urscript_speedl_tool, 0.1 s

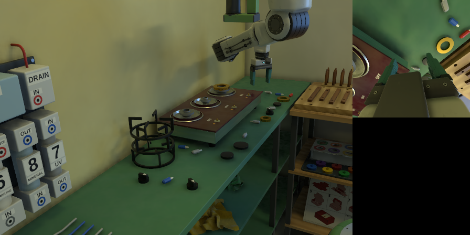R 405 538 1815, -2 100 4, 95 0 31, 79. Base. Camera 658, -2 37 93, 100 6 0

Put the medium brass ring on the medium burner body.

speedl(in_tool([-0.005, 0.230, 0.091, -0.03, -0.08, 0.80]), a=5)
rq_move(40)
set_base([0.000, 0.000, 0.00])
